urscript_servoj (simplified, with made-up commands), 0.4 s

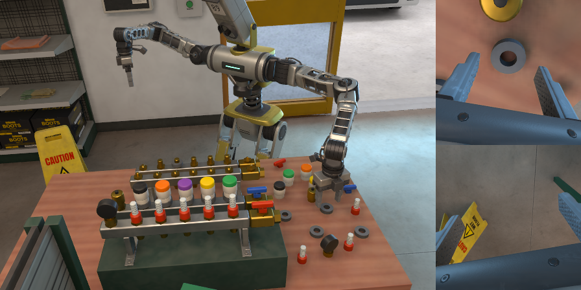R joints 17 104 0 109 -71 102 -121, 320 -440 1099, 0 0 -100, 65 76 0, 110. L joints 101 76 -119 67 -80 75 -137, 407 580 894, 0 0 -100, -81 59 0, 65. Torso joints 414. Base. Camera 1384 872 1759, -67 -51 -54, -58 81 -5
right: servoj([0.2975, 1.8089, 0.0048, 1.8950, -1.2472, 1.7808, -2.1159])
right: rq_move(0)
left: servoj([1.7656, 1.3300, -2.0704, 1.1724, -1.4042, 1.3075, -2.3898])
left: rq_move(105)
set_torso([0.414])
set_base([0.000, 0.000, 0.0000])

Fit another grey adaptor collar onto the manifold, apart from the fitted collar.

left: servoj([1.6887, 1.3057, -2.0782, 1.1463, -1.3732, 1.2314, -2.4000])
set_base([0.000, 0.000, -0.0003])
